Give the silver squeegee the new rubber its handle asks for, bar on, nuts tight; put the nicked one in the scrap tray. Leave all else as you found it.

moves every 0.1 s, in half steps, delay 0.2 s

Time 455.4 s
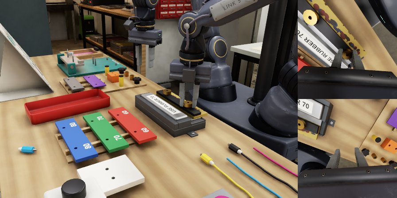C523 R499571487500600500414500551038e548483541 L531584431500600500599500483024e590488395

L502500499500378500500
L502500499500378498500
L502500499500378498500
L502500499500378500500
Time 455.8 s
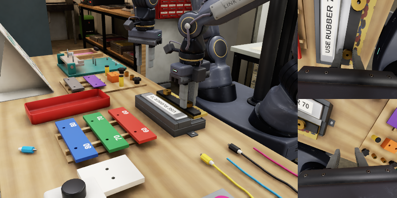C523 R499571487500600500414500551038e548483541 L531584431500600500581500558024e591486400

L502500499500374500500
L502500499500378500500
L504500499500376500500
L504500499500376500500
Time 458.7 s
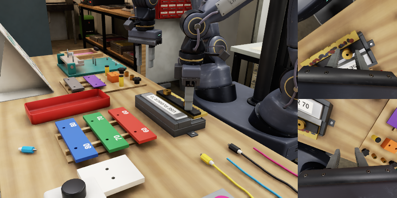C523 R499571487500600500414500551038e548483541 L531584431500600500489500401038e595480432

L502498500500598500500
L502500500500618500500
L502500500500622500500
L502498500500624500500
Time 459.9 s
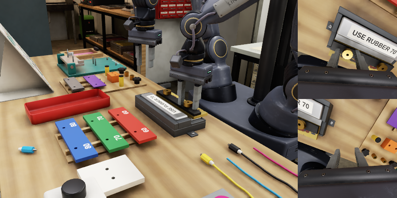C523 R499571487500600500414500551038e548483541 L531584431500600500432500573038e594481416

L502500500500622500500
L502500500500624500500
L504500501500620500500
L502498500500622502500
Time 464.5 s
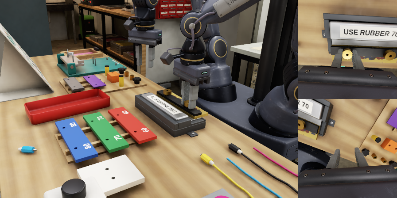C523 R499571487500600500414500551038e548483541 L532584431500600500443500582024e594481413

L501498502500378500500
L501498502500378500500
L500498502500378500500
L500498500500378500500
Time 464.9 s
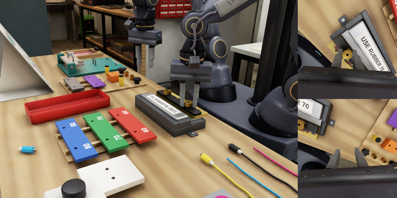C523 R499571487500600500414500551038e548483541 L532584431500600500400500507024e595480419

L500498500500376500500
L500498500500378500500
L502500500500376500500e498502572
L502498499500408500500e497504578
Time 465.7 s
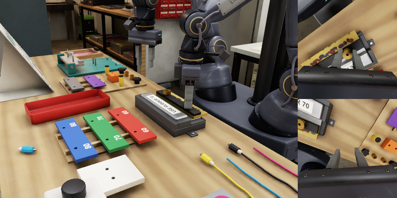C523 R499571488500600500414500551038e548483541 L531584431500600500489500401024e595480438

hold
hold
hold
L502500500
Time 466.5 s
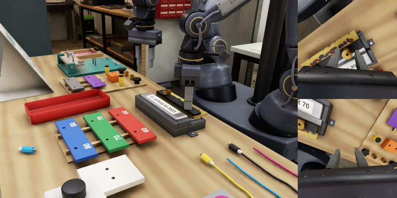C523 R499571487500600500414500551038e548483541 L531584431500600500481500402038e595480438

L502498500502622500500
L504500501502622500500
L504500501500624500500
L502498500500622500500
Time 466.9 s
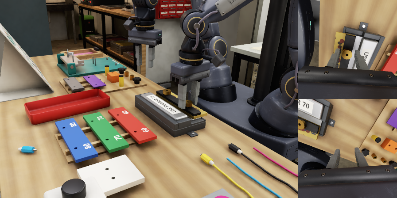C523 R499571487500600500414500551038e548483541 L531584431500600500414500449038e595480429

L502498500500624500500
L502498499500620502500
L504500499500622500500
L502500500500622500500
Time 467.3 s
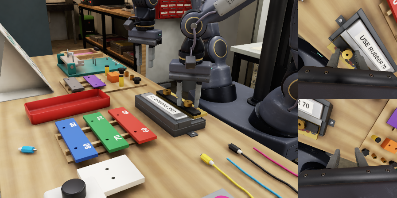C523 R499571487500600500414500551038e548483541 L531584431501600500407500536038e594480421

L502498500500622500500
L502498500500624500500
L504498501500620500500
L502500500500624500500
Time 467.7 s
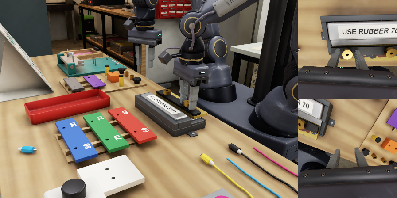C523 R499571487500600500414500551038e548483541 L531584431500600500471500596038e594481415

L502500499500622500500
L502500500500622500500
L502498500500622500500
L504498501500624500500
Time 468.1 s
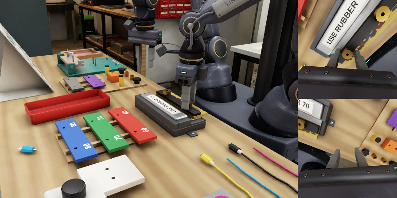C523 R499571487500600500414500551038e548483541 L531584431500600500556500583038e593482410

L504498501500624500500e500504485
L502500500500622500500
L502500500500622500500
L502500499502624500500
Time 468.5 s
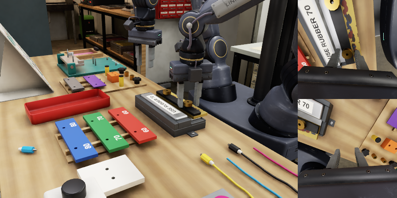C523 R499571487500600500414500551038e548483541 L531584431500600499600500508038e593483406

L502498500502622500500
L502498500500624502500
L502498500500622502500
L502500500500620500500
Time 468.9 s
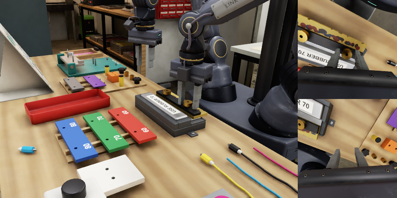C523 R499571487500600500414500551038e548483541 L531584431500600500568500427038e592485401

L502500500500592500500
L502500500500546500500
L502498500
hold
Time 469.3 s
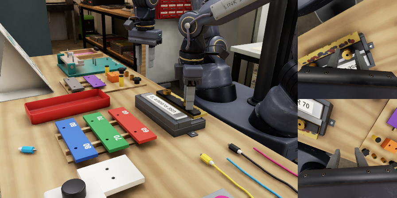C523 R499571487500600500414500551038e548483541 L531584431500600500494500400038e591487397

L502498500500498500462
hold
hold
hold
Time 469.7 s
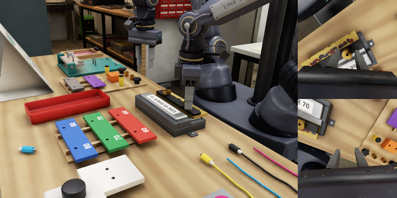C523 R499571487500600500414500551038e548483541 L531584431500600500489500401038e591487397

hold
hold
hold
L502500500500470500500
L502500500500422500500
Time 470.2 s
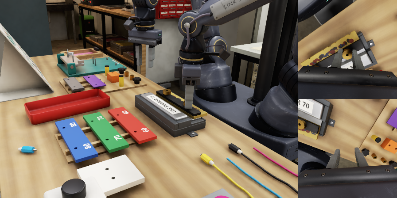C523 R499571487500600500414500551038e548483541 L531584431500600500489500401024e591487397

L502500500500388500500
L502500500500376500500e505488528
L502500500500376500500
L502500500500378500500
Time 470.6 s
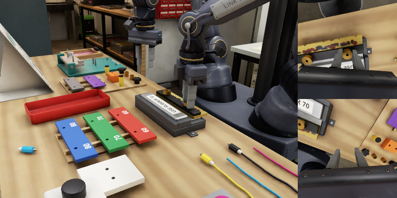C523 R499571487500600500414500551038e548483541 L531584431500600500536500407024e591486399

L502500500500376500500
L500500500500376500500
L502500500500376500500
L502500500500376500500
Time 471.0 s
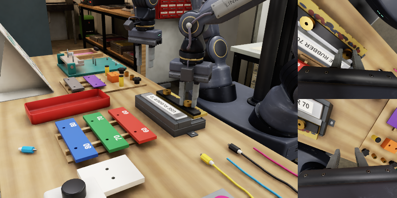C523 R499571487500600500414500551038e548483541 L531584431500600500595500470024e592484404

L502500499500376500500
L502500499500376498500
L502500499500378498500
L502500499500378500500
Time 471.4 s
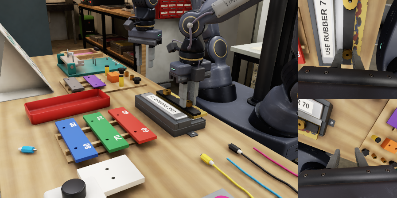C523 R499571487500600500414500551038e548483541 L531584431500600500582500557024e593483409

L502500499500376500500
L502500499500378500500e501494529
L502500499500376500500
L502500499500376500500
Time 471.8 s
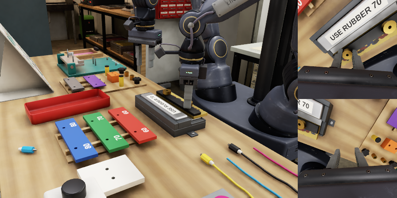C523 R499571487500600500414500551038e548483541 L531584431500600500508500600024e594482413

L502500499500376500500
L502500500500378500500
L502498500500376500500
L502498500500378500500
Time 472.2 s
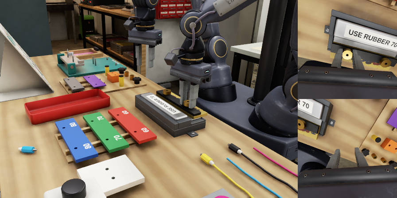C523 R499571487500600500414500551038e548483541 L531584431500600500427500568024e594480419

L502498500502376500500
L502498500502378500500
L502498500500376500500e501500544
L502498500500376500500
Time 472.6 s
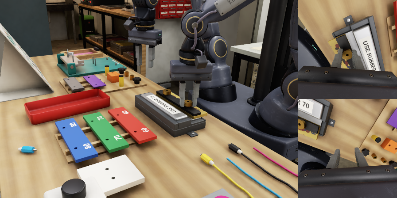C523 R499571487500600500414500551038e548483541 L531584431500600500401500486024e595480424

L502498500500378500500
L504500501500376500500e499506562
L502498500500410500500e497508561
L502498500500456500500
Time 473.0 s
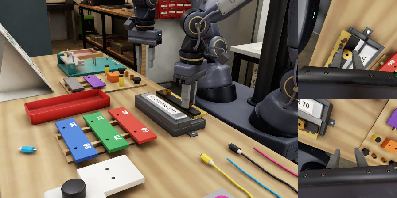C523 R499571487500600500414500551038e548483541 L531584431500600500451500413024e595480434

hold
hold
L502498500500500500514
hold
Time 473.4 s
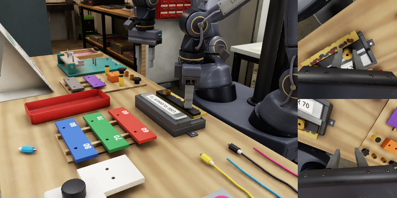C523 R499571487500600500414500551038e548483541 L531584431500600500489500401024e595481442

hold
hold
hold
hold
L504500499500512500500
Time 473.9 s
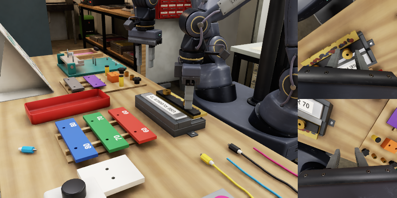C523 R499571487500600500414500551038e548483541 L531583431500600500490500401038e595481442

L504500499500556500500
L502500500500598500500
L500500500500616500500
L502498499500620500500
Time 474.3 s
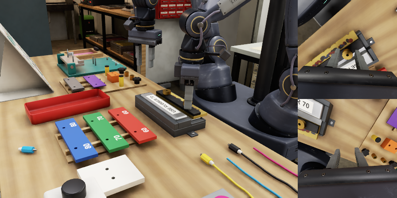C523 R499571488500600500414500551038e548483541 L532584431500600500472500404038e596481439

L502498499502622500500
L502498500502624500500
L502500500500624502500
L502498500500624502500
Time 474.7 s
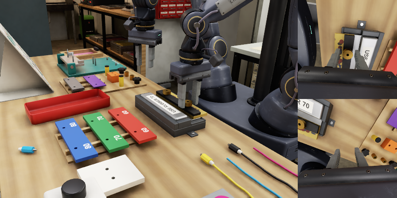C523 R499571487500600500414500551038e548483541 L531584431500600500409500459038e595480429

L502498500500624500500
L502498500500624500500
L504500499500624500500
L504500499500624500500
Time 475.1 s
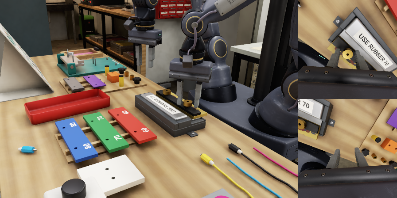C523 R499571487500600500414500551038e548483541 L531583431500600500411500545038e595480421

L502500500500622500500
L502498500500622500500
L502498500500624500500e498502483
L502498500500624500500
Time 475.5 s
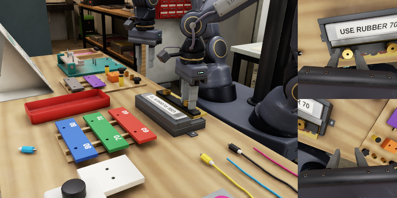C523 R499571487500600500414500551038e548483541 L531584431500600500480500598038e594481415

L502500500500624500500
L502500500500624500500
L502500500500624500500
L502498500500624502500
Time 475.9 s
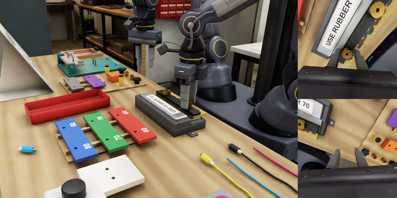C523 R499571487500600500414500551038e548483541 L531584431501600500564500577038e593482411

L502498500500624502500
L504498501500622500500
L502500500500624500500
L500500500500626500500
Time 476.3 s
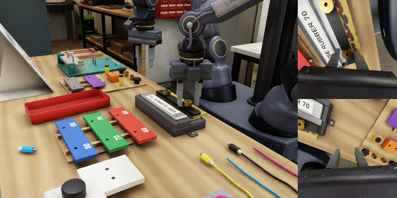C523 R499571487500600500414500551038e548483541 L531583431500600499600500497038e593483406

L502500500500620500500e498506485
L502498500500622500500
L502498500500624500500
L502500499502616500500
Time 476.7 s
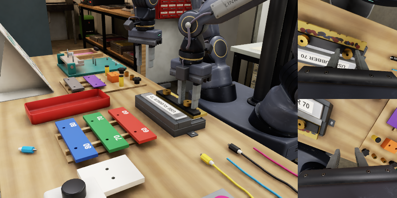C523 R499571487500600500414500551038e548483541 L531584431500600500561500420038e592485402

L502500500502586500500
L502498500500556500500
L502498500500542500500
L502500500500540500500e493510478
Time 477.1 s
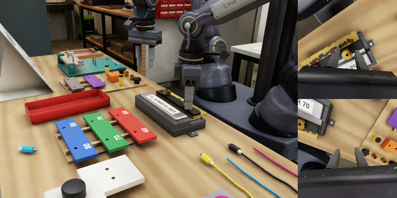C523 R499571487500600500414500551038e548483541 L531584431500600500485500401038e591486398

L504502501500540500500e483530444
L502500500500538500500e476548422
L500498498500522500500e484538442
hold
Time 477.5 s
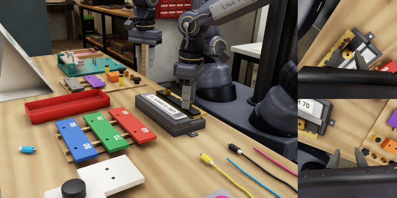C523 R499571488500600500414500551038e548483541 L531584431500600500456500410038e589489392

L503498503
hold
hold
hold
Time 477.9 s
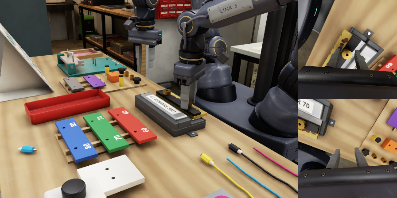C523 R499571487500600500414500551038e548483541 L531584431500600500447500415038e587494385

L502498500500500502462
hold
hold
hold
hold
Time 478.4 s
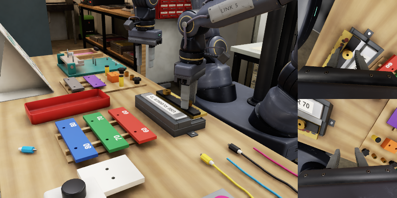C523 R499571487500600500414500551038e548483541 L531584431500600500447500415038e587494385

hold
L502500500502474500500
L502500500502426500500
L500500500500392500500
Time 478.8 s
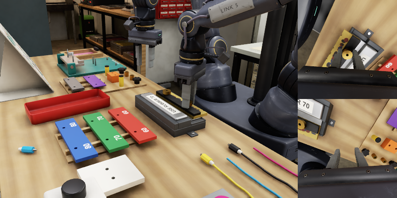C523 R499571487500600500414500551038e548483541 L531584431500600500447499415026e587494385

L500500500500380498500
L500500500500378500500
L500500500500376500500
L500500500500378500500
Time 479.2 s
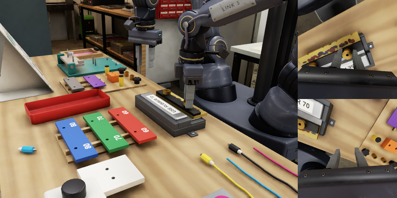C523 R499571487500600500414500551038e548483541 L531584431500600500512500401026e589491390

L500500498500376500500
L500500498500378500500
L502500499500376500500
L502500499500378500500
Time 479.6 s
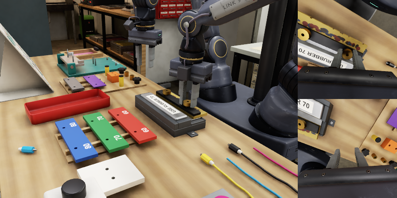C523 R499571487500600500414500551038e548483541 L531583431500600500585500448026e590488395

L502500499500376500500
L502500499500378500500
L504500499500378498500
L504500499500376498500
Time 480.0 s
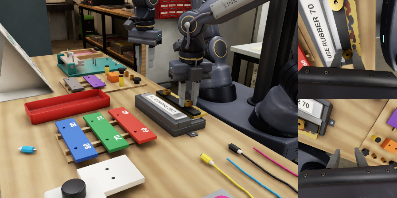C523 R499571487500600500414500551038e548483541 L531583431500600500594500535026e591486400

L504500499500378498500
L504498501500378498500
L504498501500376498500
L504498501500378500500
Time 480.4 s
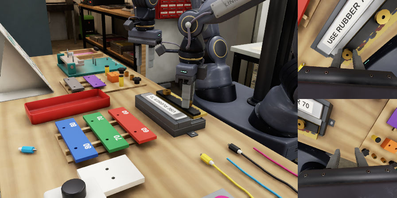C523 R499571487500600500414500551038e548483541 L531583431500600500532500595026e592484404

L504500501500378500500
L504500501500376500500
L502498500500376500500
L501498502500378500500
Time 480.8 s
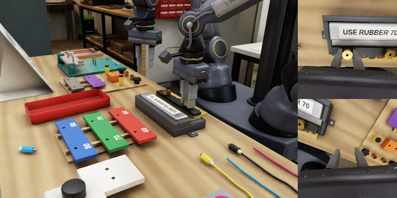C523 R499571487500600500414500551038e548483541 L531583431500600500446500584026e593483408

L501498502500376500500
L501498502500378500500
L500498500500376500500
L500498500500378500500
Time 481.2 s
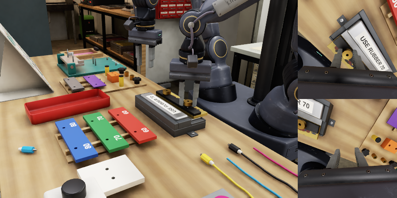C523 R499571487500600500414500551038e548483541 L531583431500600500401500510026e594482413

L500498500500378500500
L502500500500394500500
L502500500500422502500
L502500500500438500500
